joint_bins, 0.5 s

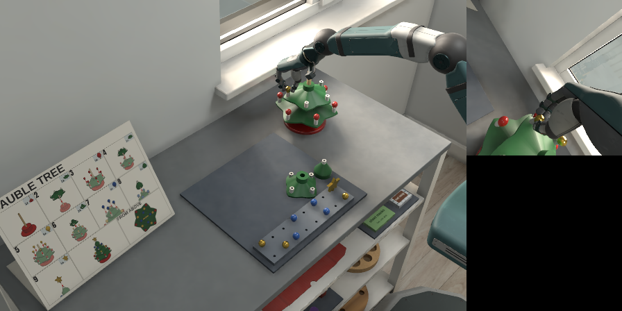R joints -4 36 78 30 -12, 739 54 149, 2 -12 -99, 97 23 0, 12, tips 15 33 124, 24 60 125, 7 60 125. Torso joints 585. Camera -146 1190 1195, 52 -52 -68, -71 -71 0

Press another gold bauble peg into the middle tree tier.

128 128 128 128 128 67 128 121 128 128 135 128 128 135 128 128
